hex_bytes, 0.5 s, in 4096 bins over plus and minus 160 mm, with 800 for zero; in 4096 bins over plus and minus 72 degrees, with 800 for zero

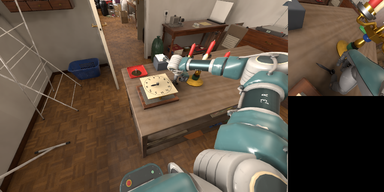R 250 484 535, 0 100 0, 85 0 53, 15, tips 18 25 107, 17 68 108, 6 43 74, -10 40 66, -22 39 59. Base. Head -20 50. Camera 1356, 0 77 64, 100 0 0

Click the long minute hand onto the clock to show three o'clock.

7FB8109408017FF7F8D5D800800800800800800800800800800800800800800800800800800800800
